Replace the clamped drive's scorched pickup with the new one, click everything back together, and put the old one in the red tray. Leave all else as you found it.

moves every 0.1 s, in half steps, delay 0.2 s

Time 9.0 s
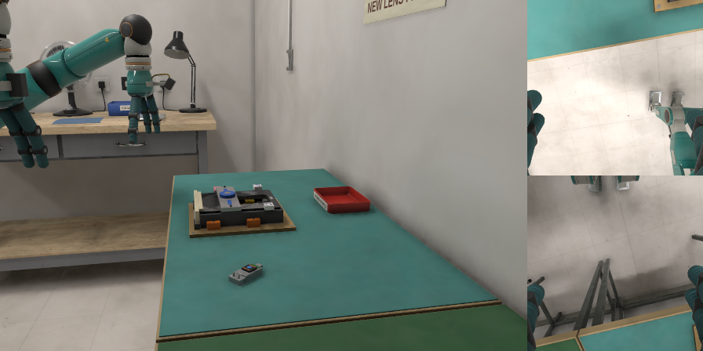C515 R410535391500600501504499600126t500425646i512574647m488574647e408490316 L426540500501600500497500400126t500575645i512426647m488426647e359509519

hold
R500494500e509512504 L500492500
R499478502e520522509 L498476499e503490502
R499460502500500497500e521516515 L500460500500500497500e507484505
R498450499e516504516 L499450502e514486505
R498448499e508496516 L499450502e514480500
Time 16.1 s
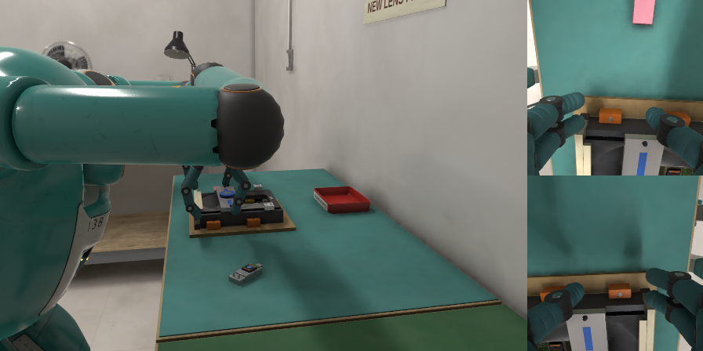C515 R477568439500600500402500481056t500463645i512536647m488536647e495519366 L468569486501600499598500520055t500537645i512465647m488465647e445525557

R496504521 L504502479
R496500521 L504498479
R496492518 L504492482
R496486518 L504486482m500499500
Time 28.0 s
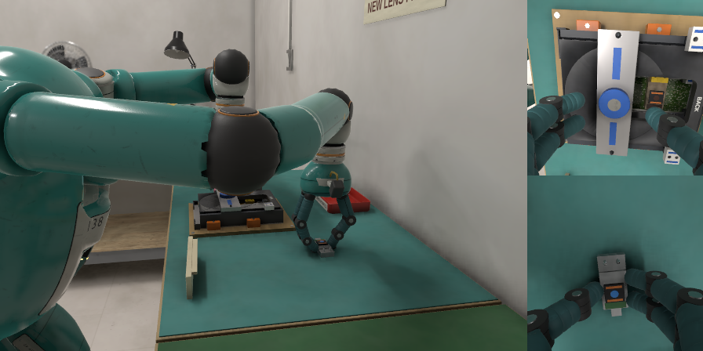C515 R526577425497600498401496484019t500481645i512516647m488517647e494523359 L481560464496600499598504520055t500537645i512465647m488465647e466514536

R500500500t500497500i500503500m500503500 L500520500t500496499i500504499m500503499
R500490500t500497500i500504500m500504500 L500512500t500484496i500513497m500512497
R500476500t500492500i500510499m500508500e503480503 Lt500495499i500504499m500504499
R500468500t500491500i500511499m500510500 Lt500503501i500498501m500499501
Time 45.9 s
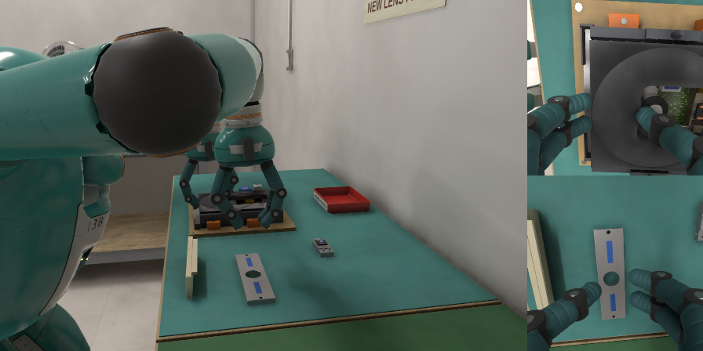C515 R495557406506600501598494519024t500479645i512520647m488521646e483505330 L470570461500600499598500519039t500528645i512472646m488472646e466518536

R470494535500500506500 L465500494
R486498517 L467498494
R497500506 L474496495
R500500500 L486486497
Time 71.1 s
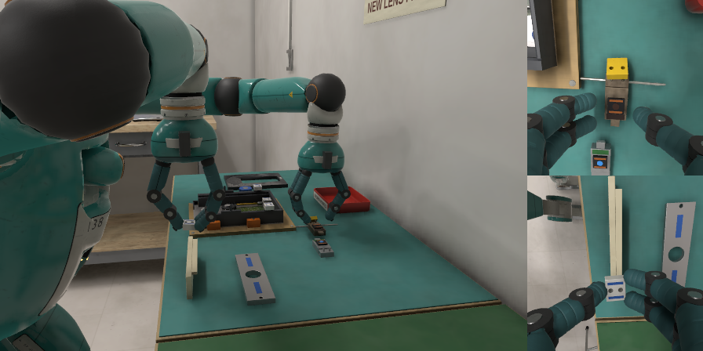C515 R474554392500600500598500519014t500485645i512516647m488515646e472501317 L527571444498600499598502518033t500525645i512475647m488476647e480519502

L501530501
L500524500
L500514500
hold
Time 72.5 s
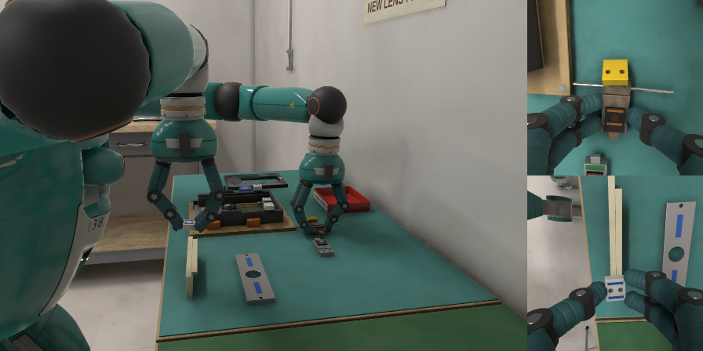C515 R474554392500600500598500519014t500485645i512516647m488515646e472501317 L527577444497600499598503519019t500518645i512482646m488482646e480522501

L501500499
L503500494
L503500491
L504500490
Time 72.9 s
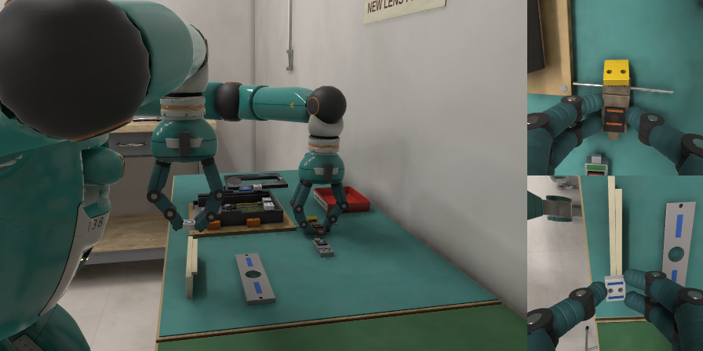C515 R474554392500600500598500519014t500485645i512516647m488515646e472501317 L527577444497600499598503519019t500518645i512482646m488482646e480522501

L504498490
L503498489
L503500489
hold
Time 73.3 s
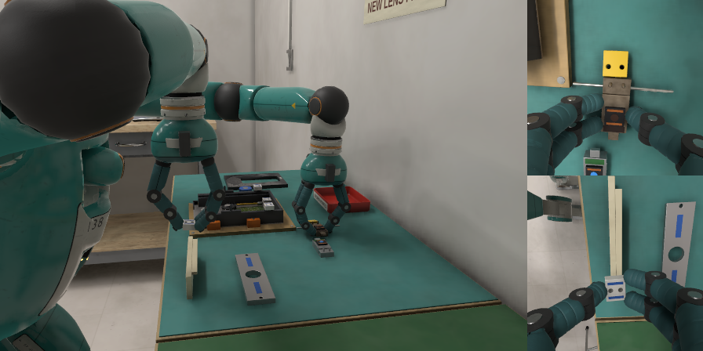C515 R474554392500600500598500519014t500485645i512516647m488515646e472501317 L528576442497600499598503519019t500518645i512482646m488482646e481521498

L501500499
hold
hold
L499500507
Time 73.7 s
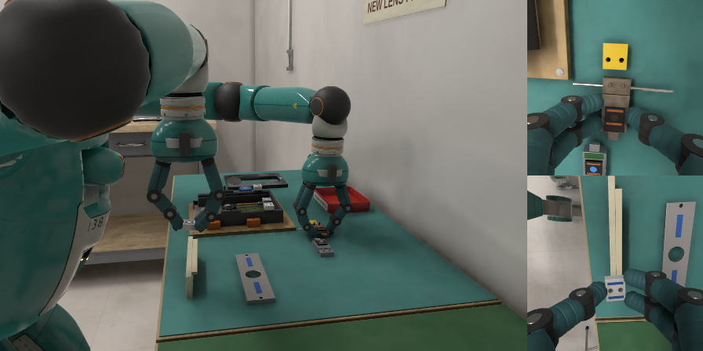C515 R474554392500600500598500519014t500485645i512516647m488515646e472501317 L528577441497600499598503519019t500518645i512482646m488482646e481521497

L496500516
L496500518
L496500518
L496500518
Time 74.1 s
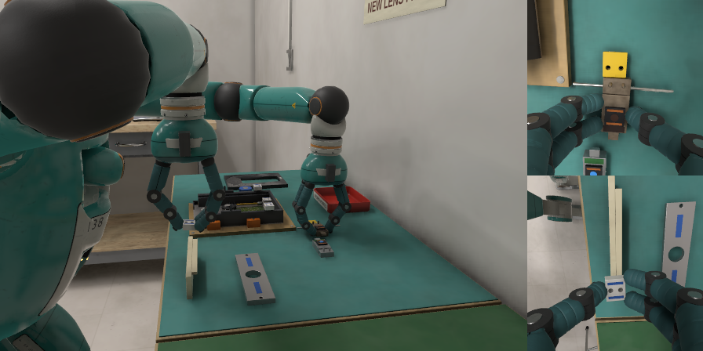C515 R474554392500600500598500519014t500485645i512516647m488515646e472501317 L528577443497600499598503519019t500518645i512482646m488482646e481522500

L496500516
L499500507
L500502497
L500502489
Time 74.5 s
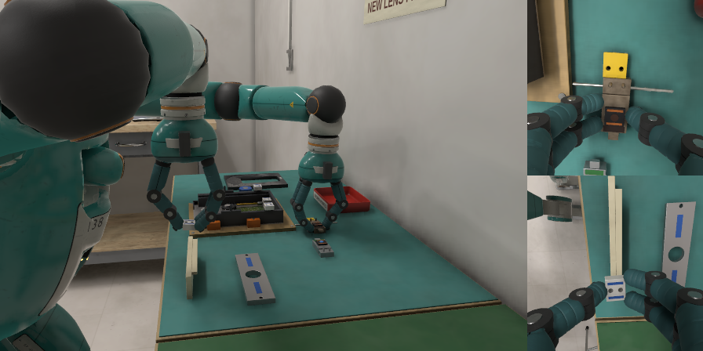C515 R474554392500600500598500519014t500485645i512516647m488515646e472501317 L527577446497600499598503519019t500518645i512482646m488482646e480522503

L500502486
hold
hold
hold
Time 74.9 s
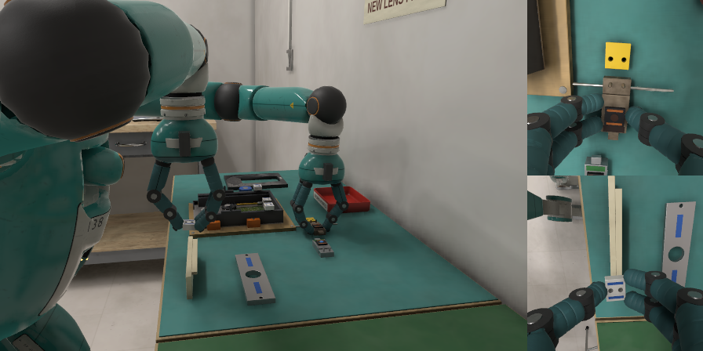C515 R474554392500600500598500519014t500485645i512516647m488515646e472501317 L527577444497600499598503519019t500518645i512482646m488482646e480522501

Lt500495498i500505498m500505498
Lt500501500i500501500m500501500
Lt500501500i500498500m500498500
Lt500503500i500497500m500497500
Lt500504500i500496500m500496500
hold
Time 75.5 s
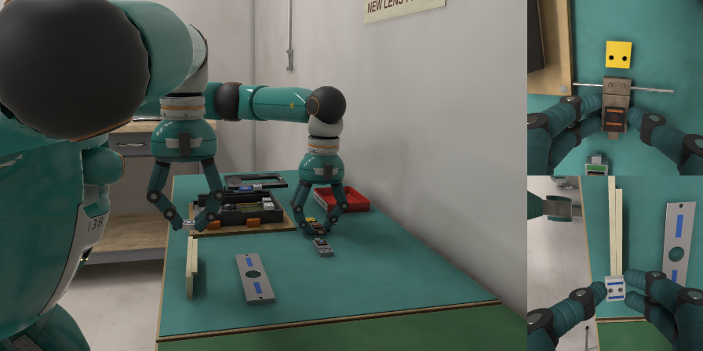C515 R474554392500600500598500519014t500485645i512516647m488515646e472501317 L527577444497600499598503519023t500520645i512480647m488479646e480522501

Lt500504501
Lt500504501
L500494500
L500482500
L501472501i500499500
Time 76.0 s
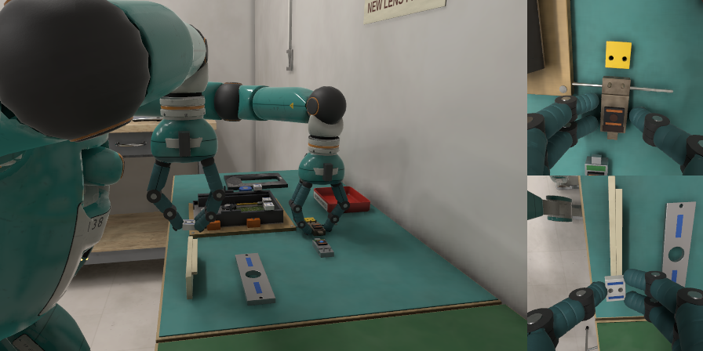C515 R474554392500600500598500519014t500485645i512516647m488515646e472501317 L527577444497600499598503519029t500523645i512477647m488477646e480522501

L500466506
L496464516501500499500i500499500m500499500
L495464528500500497500
L494464538500500497500
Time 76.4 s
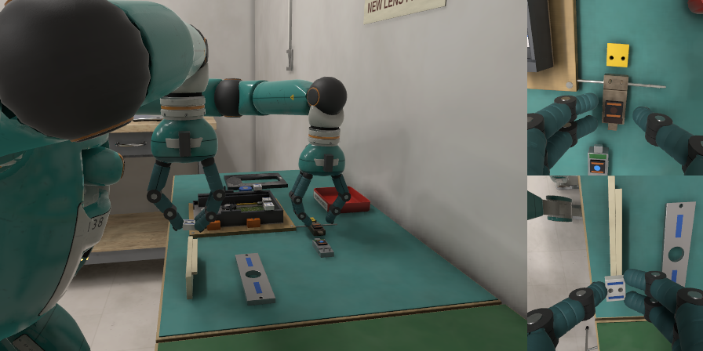C515 R474554392500600500598500519014t500485645i512516647m488515646e472501317 L527570445497600500598503519031t500525645i512476647m488477646e480518503

L491462544
L491466541501500499500
L494472533
L495482520
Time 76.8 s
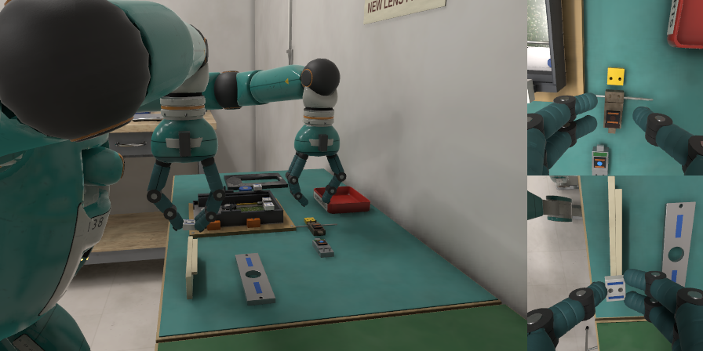C515 R474554392500600500598500519014t500485645i512516647m488515646e472501317 L525562454499600500598501520032t500525645i512476647m488476646e478514512

L497492509500500500500
hold
hold
Lt500501500i500499500m500499500
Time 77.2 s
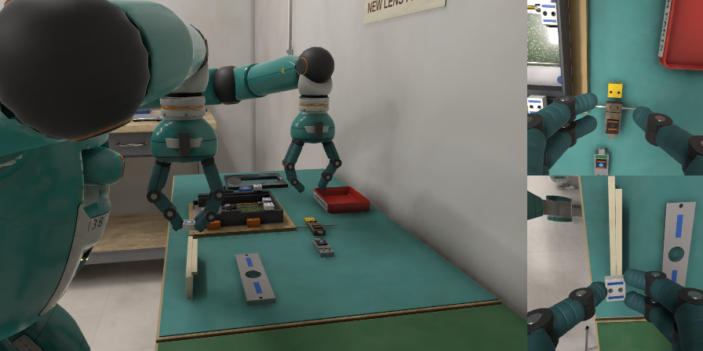C515 R474554392500600500598500519014t500485645i512516647m488515646e472501317 L524559457500600500598500520032t500525645i512476647m488476646e477513514

Lt500508503i500492502m500493503
Lt500523505i500477504m500477504
Lt500536503i500461502m500466502
Lt500539498i500461498m500460498
Li500472495m500471496
Lt500515495
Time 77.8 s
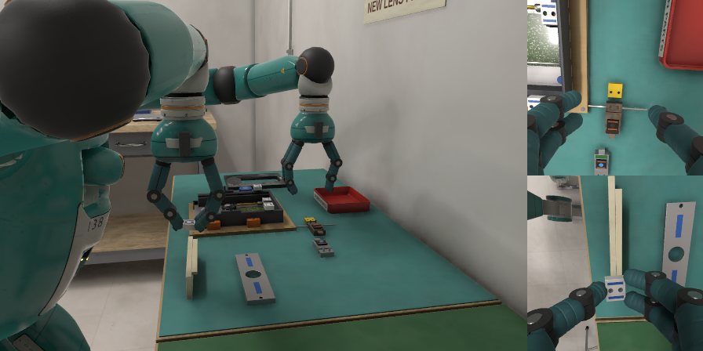C515 R474554392500600500598500519014t500485645i512516647m488515646e472501317 L524559457500600500598500520089t500554650i512446651m488449651e477513514

Lt500507497
Lt500503499
hold
Lt500489500i500508500m500507500
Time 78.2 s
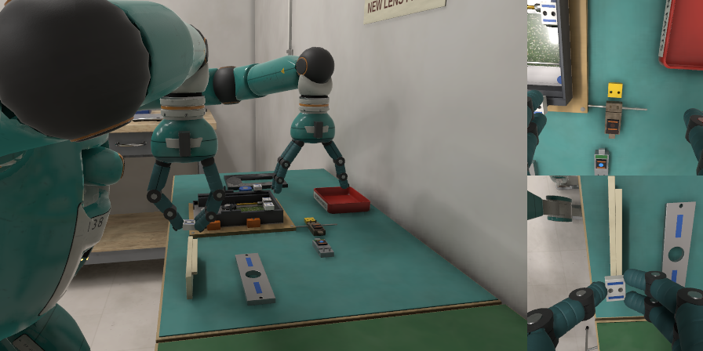C515 R474554392500600500598500519014t500485645i512516647m488515646e472501317 L524559457500600500598500520126t500575645i512426646m488427647e477513514

Lt500488500i500513500m500512500
Lt500489500i500512500m500511500
Rt500505498i500495498 Lt500492500i500511500m500510500
Lt500494500i500512500m500511500
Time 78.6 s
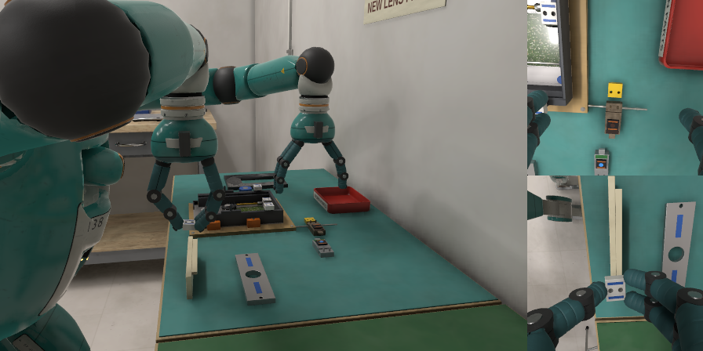C515 R474554392500600500598500519014t500485645i512516647m488515646e472501317 L524559457500600500598500520111t500565646i512437647m488436647e477513514

Lt500494500i500512500m500511500
Lt500494499i500512499m500510499
Lt500493499i500512494m500511497
Lt500493500i500512489m500511492
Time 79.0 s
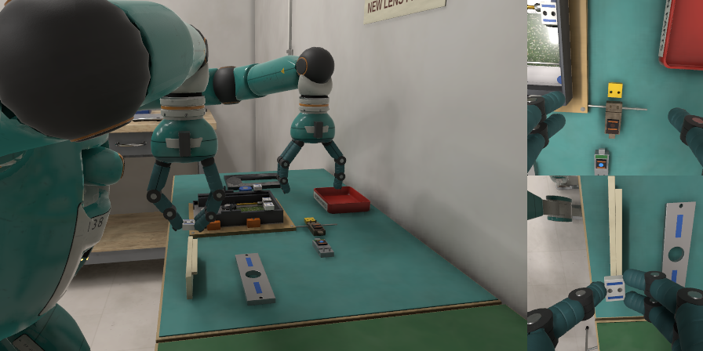C515 R474554392500600500598500519014t500484645i512515646m488515646e472501317 L524559457500600500598500520090t500556646i512450647m488449647e477513514

Lt500492500i500513486m500513486
Lt500491496i500511490m500512487
Lt500491493i500510495m500511492
Lt500491489i500502498m500509497
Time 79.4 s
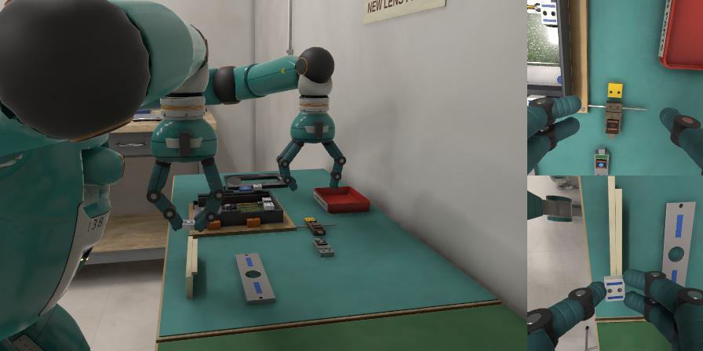C515 R474554392500600500598500519014t500484645i512515646m488515646e472501317 L524559457500600500598500520064t500547645i512468634m488465636e477513514

Lt500488487i500504499m500504499
Lt500489491m500503500
Lt500492495m500502500
Lt500494499
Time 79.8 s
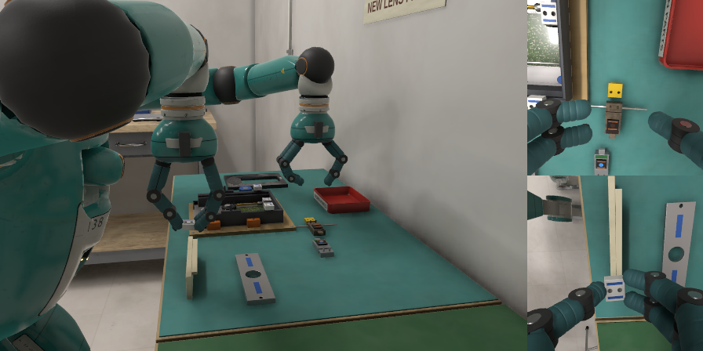C515 R474554392500600500598500519014t500484645i512515646m488515646e472501317 L524559457500600500598500520042t500533632i512474631m488474631e477513514

Lt500505503i500502499m500502499
Lt500498500i500501500m500500499
Lm500499500
Lm500499500
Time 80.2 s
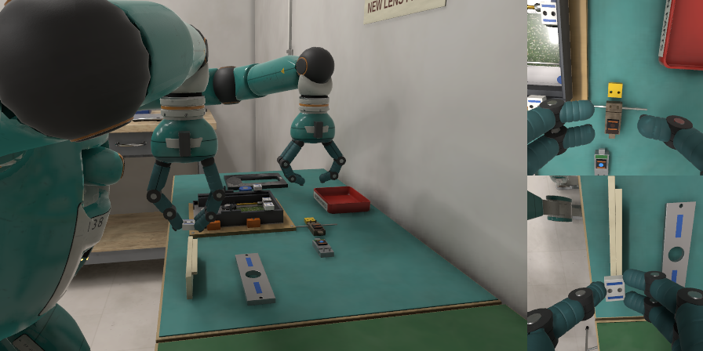C515 R474554392500600500598500519014t500484645i512515646m488515646e472501317 L524559457500600500598500520036t500529631i512476630m488476630e477513514

hold
Lt500499500
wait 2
L501514499
L501530499500502500500
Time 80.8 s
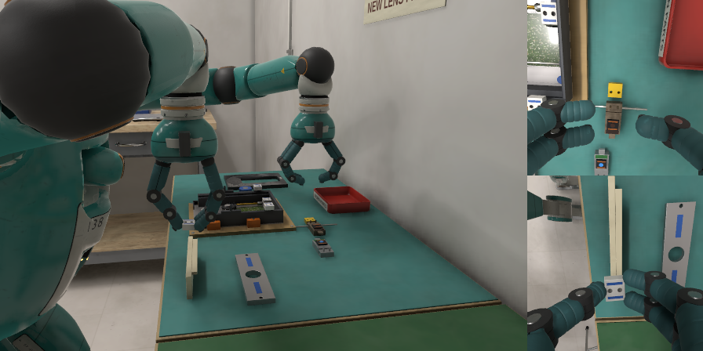C515 R474554392500600500598500519014t500484645i512515646m488515646e472501317 L524559457500600500598500520032t500525629i512476630m488476630e477513514

L501546499
L501552499500502500500
L500548497
L500534497
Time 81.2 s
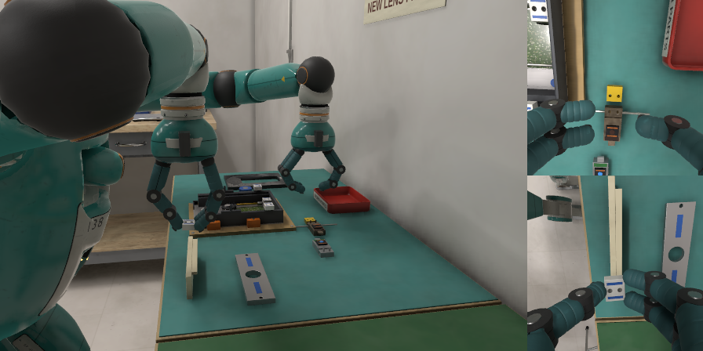C515 R474554392500600500598500519014t500484645i512515646m488515646e472501317 L525567457500600500598500519032t500525630i512476630m488476630e477518514

L501518499
L500506500
hold
hold
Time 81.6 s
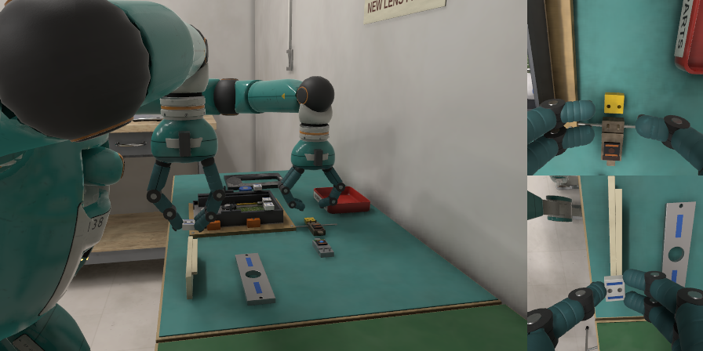C515 R474554392500600500598500519014t500484645i512515646m488515646e472501317 L525573457500600500598500518032t500525630i512476630m488476630e477520514

L499516501500502500500
L497534503t500498499i500502499m500502499
L499540501t500500499i500501500m500500501
L500532500t500497499i500502499m500502500
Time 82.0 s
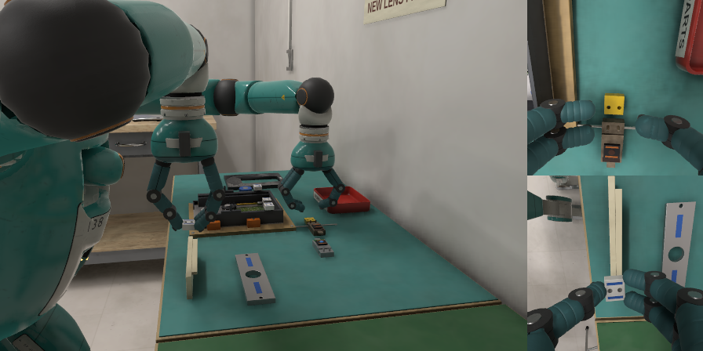C515 R474554392500600500598500519014t500484645i512515646m488515646e472501317 L524576457500600500598500517032t500525629i512476630m488476630e477522515

L500518500t500500501i500500501m500501501
Lt500500501
hold
Lm500499500
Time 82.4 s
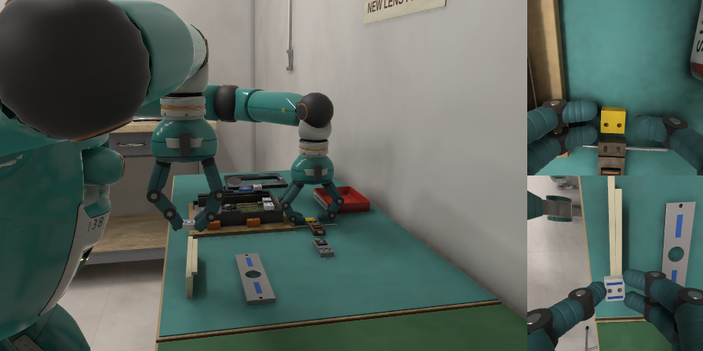C515 R474554392500600500598500519014t500484645i512515646m488515646e472501317 L525581457499600500598501518029t500524629i512478630m488478630e477524514

Lt500496500i500504500m500504500
Lt500489500i500511500m500505500
L497500500i500505500m500505500
Lt500497500i500506500m500505500
Lt500504499i500501499m500501499
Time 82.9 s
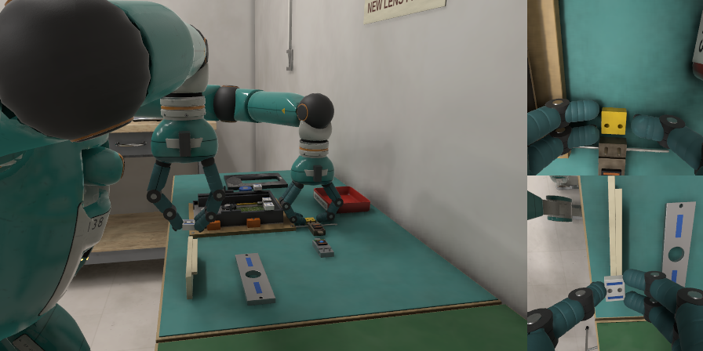C515 R474554392500600500598500519014t500484645i512515646m488515646e472501317 L524581457499600500598501517018t500517630i512483631m488481631e477524515

Lt500502498i500503498m500502498
Rt500507497i500497499m500495498 Lt500499498i500503498m500502499
L500500500t500497499
L500494500
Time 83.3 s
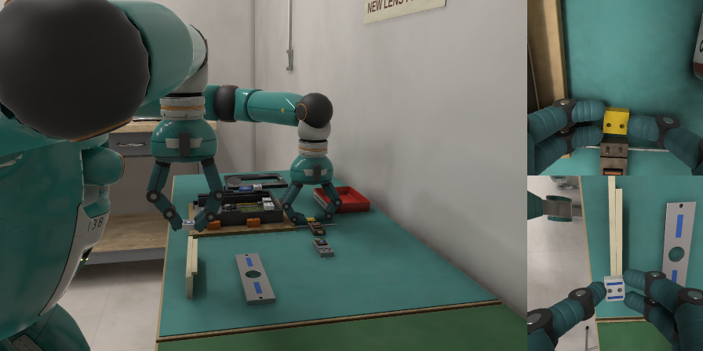C515 R474554392500600500598500519014t500484645i512515646m488515646e472501317 L524581457499600500598501517018t500519629i512485630m488483630e477524515

L501486499i500502500m500502500
L501482499t500497499
L500482500i500502500m500502499
L500484500
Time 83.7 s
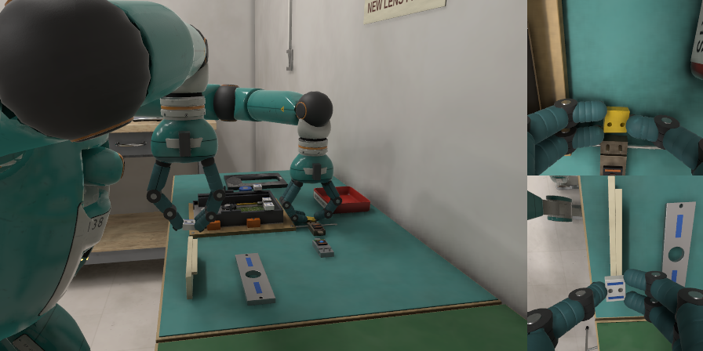C515 R474554392500600500598500519014t500485645i512516646m488515646e472501317 L524579457500600500598500517015t500517629i512485630m488484630e477523515

L500484500t500497499
L500490500m500502500
Li500503499
hold
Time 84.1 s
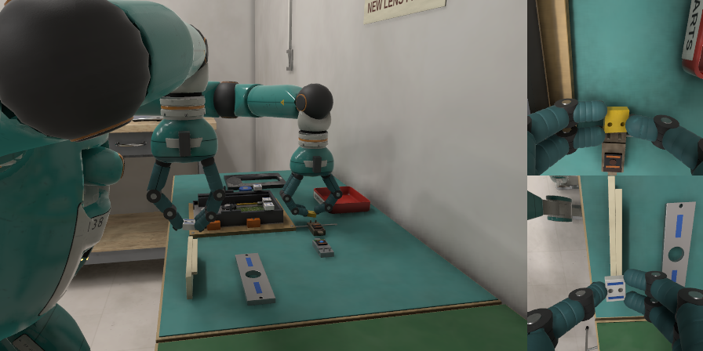C515 R474554392500600500598500519014t500485645i512516646m488515646e472501317 L524575457500600500598500517015t500517629i512485631m488485630e477521515

hold
L500484500
L500464500
L501448499500502500500
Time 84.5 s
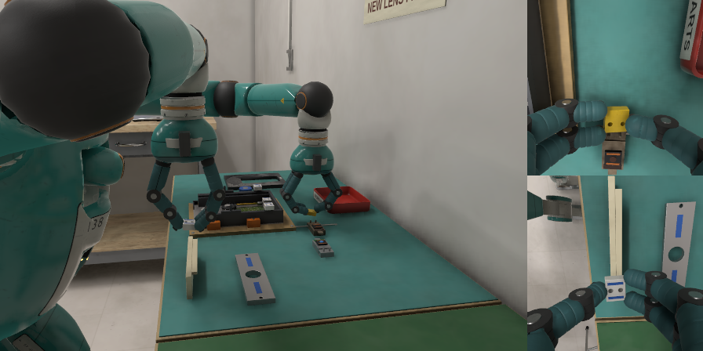C515 R474554392500600500598500519014t500485645i512516646m488515646e472501317 L524575457500600500598500517015t500517630i512486631m488485630e477521515

L500444497500508500500
L501448490499520501500
L501460484499532501500
L502478480499544501500
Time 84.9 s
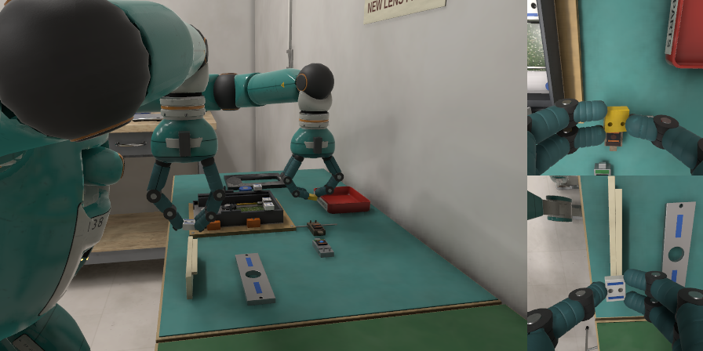C515 R474554392500600500598500519014t500485645i512516646m488515646e472501317 L524565457500600500599500515015t500517630i512486631m488485630e478516514

L502492477499552504500
L502498472496562504500
L504500467494570503500
L503500465494574503500
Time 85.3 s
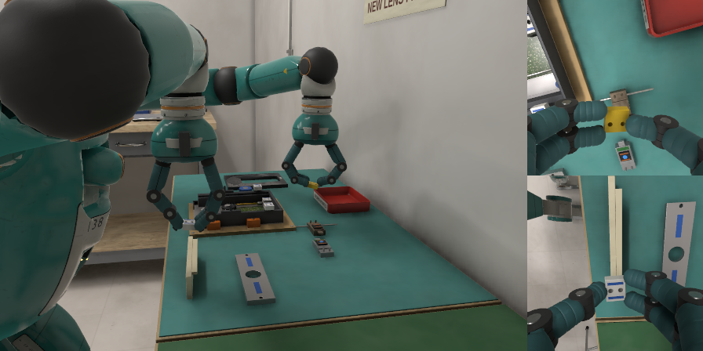C515 R474554392500600500598500519014t500485645i512516646m488515646e472501317 L525559452497600499597502477015t500517630i512486631m488485630e479513508

L503500465496576502500
L504500467494576503500
L504502467493576502500i500503500m500503499
L503500465493576502500
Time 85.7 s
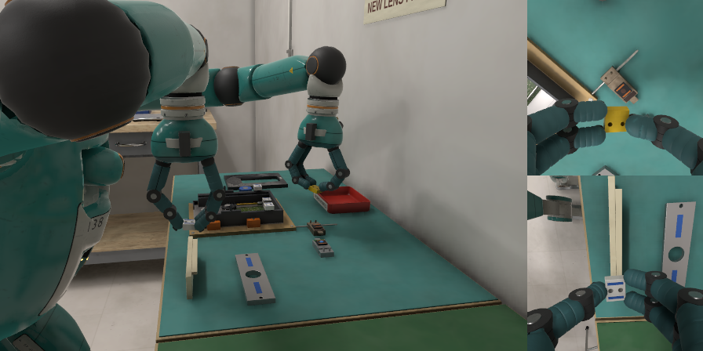C515 R474554392500600500598500519014t500485645i512516646m488515646e472501317 L526559444495600498569502428015t500517630i512486631m488485630e481513500

L503500465493576502500
L502500466490576502500
L504500467490576502500
L504500467489576500500
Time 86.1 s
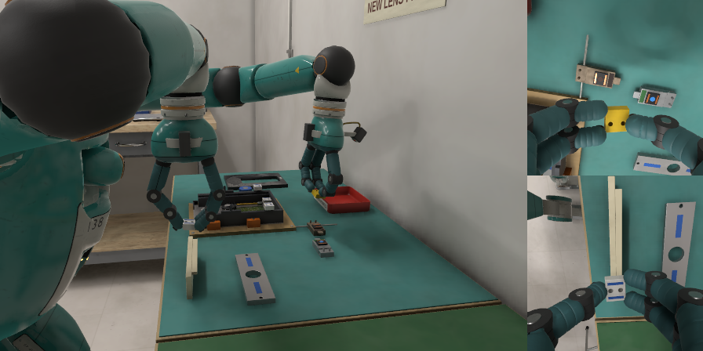C515 R474554392500600500598500519014t500485645i512516646m488515646e472501317 L526559436491600496518498402014t500517630i512486632m488486630e481513492

L503500465489576500500
L503500465489574500500
L502500466489574500500
L504500467487576499500
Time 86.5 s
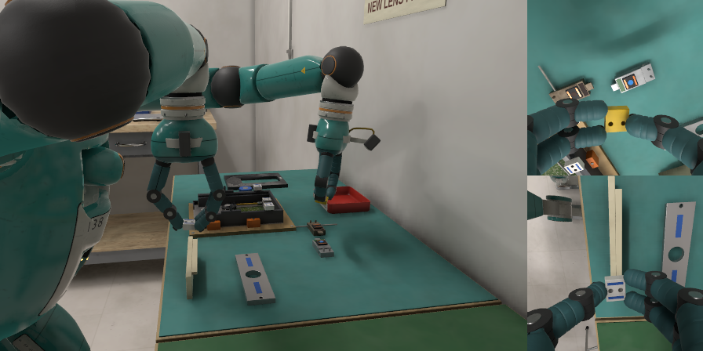C515 R474554392500600500598500519014t500485645i512516646m488515646e472501317 L527559429488599494462490408014t500517630i512486632m488486630e481512482

L505498466487574499500
L505500469487566499500
L502504474490558499500
L501516479490550499500
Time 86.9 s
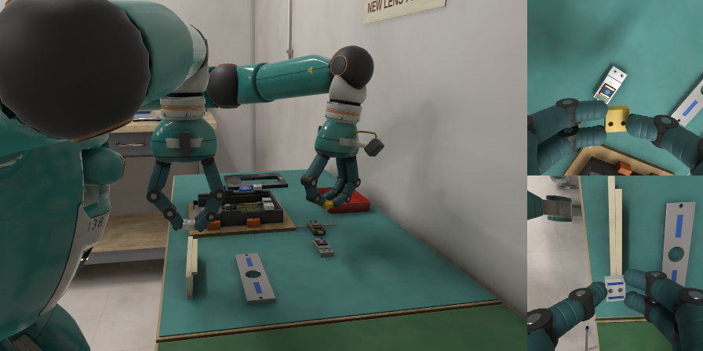C515 R474554392500600500598500519014t500485645i512516646m488515646e472501317 L528559421485599493419483444014t500517630i512486632m488486630e479511472

L501530482492540500500
L503546489496524499500
L503556494499512499500
L501552499
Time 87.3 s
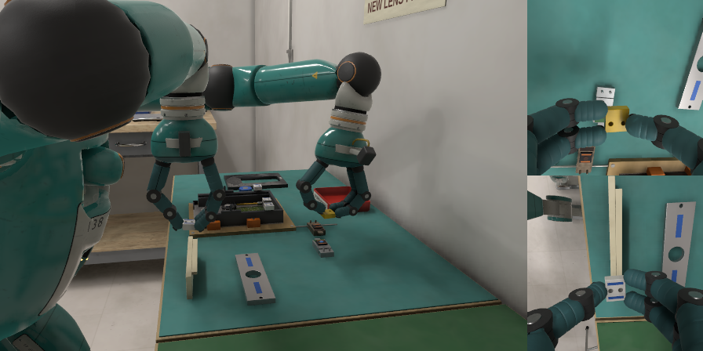C515 R474554392500600500598500519014t500485645i512516646m488515646e472501317 L528564417483598492405481475014t500517630i512486632m488486630e478514465

L499540499
L500522500
hold
hold
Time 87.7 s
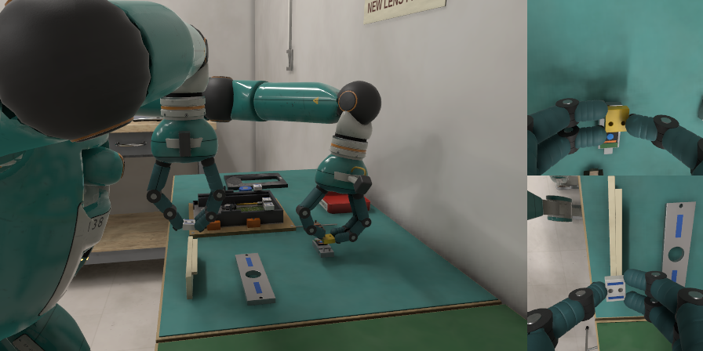C515 R474554392500600500598500519014t500485645i512516646m488515646e472501317 L528574416483598492404481479014t500517630i512486632m488486630e478518464

hold
L499504501496502502500
L500508503493502502500
L501510501493502499500
L500512500496502499500
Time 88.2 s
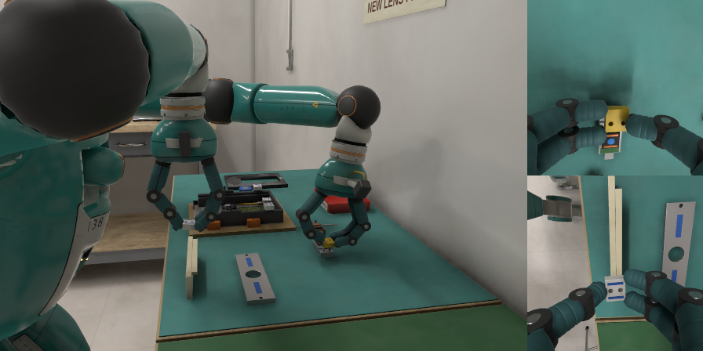C515 R474554392500600500598500519014t500485645i512516646m488515646e472501317 L528575417482598491404481480014t500517630i512486632m488486630e478519467

L500512500
L500512500
hold
L500502500
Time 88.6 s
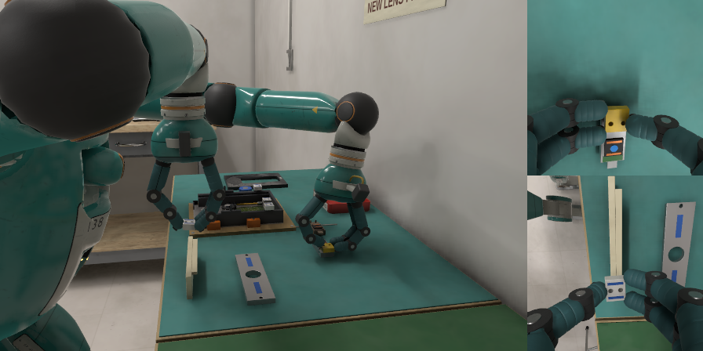C515 R474554392500600500598500519014t500485645i512516646m488515646e472501317 L528578417483598488404481481014t500517630i512486632m488486630e479521468

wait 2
Rt500505498i500495499m500494498 Lt500498499i500502499m500501500
Lt500499500i500501500m500501500
Lt500502500i500498500m500498500
Lt500503500i500497500m500497500
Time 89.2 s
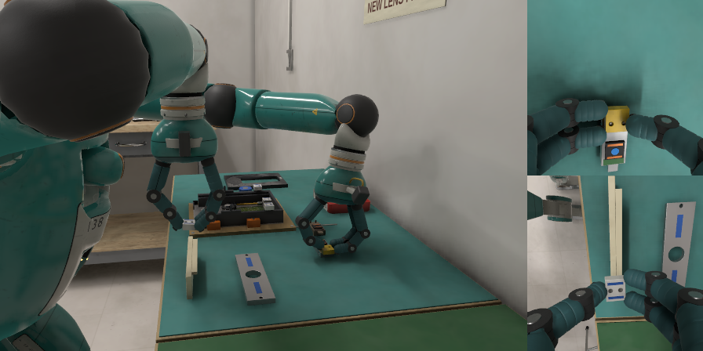C515 R474554392500600500598500519014t500484645i512516647m488515646e472501317 L528578417483598488404481481014t500517630i512486632m488486630e479521468

Lt500505500i500495500m500495500
Lt500507500i500490500m500490501
Li500492499m500489501
Lt500503500i500495499m500494501
